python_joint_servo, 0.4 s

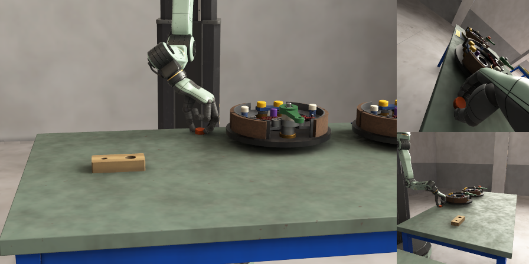R joints 6 7 93 37 -96 -82, 510 81 842, 0 0 -100, 15 99 0, 29, tips 19 31 149, 31 80 150, 8 79 150, -13 48 80. Torso joints 734. Base. Camera 2466 185 1349, -96 -5 -26, -6 100 0
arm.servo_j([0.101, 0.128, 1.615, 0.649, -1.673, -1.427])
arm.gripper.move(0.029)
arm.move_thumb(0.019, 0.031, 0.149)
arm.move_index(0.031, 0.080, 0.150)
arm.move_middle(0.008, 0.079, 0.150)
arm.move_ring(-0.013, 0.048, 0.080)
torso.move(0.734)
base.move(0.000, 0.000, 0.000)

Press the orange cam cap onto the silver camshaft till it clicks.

arm.servo_j([0.101, 0.129, 1.623, 0.650, -1.680, -1.422])
arm.gripper.move(0.010)
arm.move_thumb(0.021, 0.055, 0.142)
arm.move_index(0.029, 0.069, 0.147)
arm.move_middle(0.007, 0.070, 0.146)
arm.move_ring(-0.013, 0.049, 0.075)
